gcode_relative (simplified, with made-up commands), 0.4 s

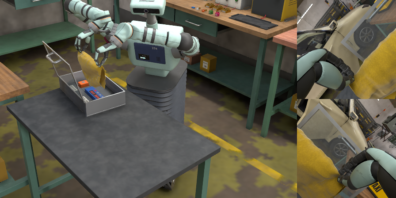R 498 -247 1097, 21 -15 -96, 78 -57 26, 0, tips 13 33 104, 19 44 105, 3 44 104. L 623 -79 1099, 22 -15 -96, -77 58 -26, 0, tips 13 -36 102, 17 -44 104, 4 -44 104. Base. Camera 2095 699 1865, -81 -29 -50, -35 94 1

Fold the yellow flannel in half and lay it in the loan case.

T1 G91 G1 X0.0 Y-0.7 Z38.5 A0.4 B-0.5 C0.0 S0.0
T2 G91 G1 X0.1 Y-0.4 Z39.2
